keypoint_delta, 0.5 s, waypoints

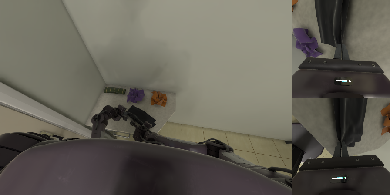R 10 740 197, 21 91 37, 51 -42 75, 3. L -172 741 318, 26 91 33, -51 42 -75, 3. Base. Head 9 57. Camera 1563, 0 84 54, 100 0 0

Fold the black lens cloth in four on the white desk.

R500500498503497504498501497 L500499501498501496502498503 B500500500
